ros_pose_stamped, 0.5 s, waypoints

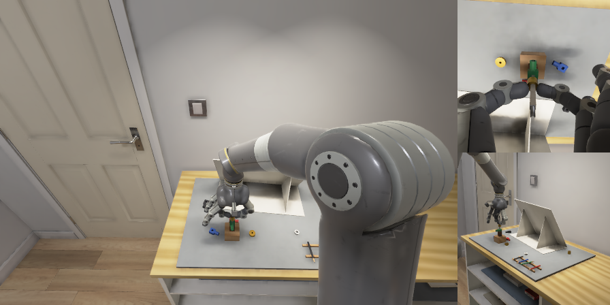R 477 228 936, -1 2 -100, -14 99 2, 11, tips 0 -20 158, 30 100 174, 0 14 160, -30 100 174. Base. Camera 27 170 1574, 80 12 -59, 15 -99 0
pose: {position: {x: 0.4772, y: 0.2281, z: 0.9360}, orientation: {x: 0.069, y: -0.998, z: -0.008, w: 0.002}}
gripper: {position: 0.0105}
thumb: {thumb_x: 0.0000, thumb_y: -0.0196, thumb_z: 0.1583}
index: {index_x: 0.0303, index_y: 0.1000, index_z: 0.1735}
middle: {middle_x: 0.0000, middle_y: 0.0142, middle_z: 0.1602}
ring: {ring_x: -0.0303, ring_y: 0.1003, ring_z: 0.1737}
base: {forward: 0.0000, left: 0.0000, turn_left: 0.000}

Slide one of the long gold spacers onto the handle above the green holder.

pose: {position: {x: 0.4766, y: 0.2284, z: 0.9187}, orientation: {x: 0.069, y: -0.998, z: -0.009, w: 0.000}}
gripper: {position: 0.0000}
thumb: {thumb_x: 0.0000, thumb_y: -0.0155, thumb_z: 0.1563}
index: {index_x: 0.0303, index_y: 0.1007, index_z: 0.1731}
middle: {middle_x: 0.0000, middle_y: 0.0084, middle_z: 0.1574}
ring: {ring_x: -0.0303, ring_y: 0.1007, ring_z: 0.1735}
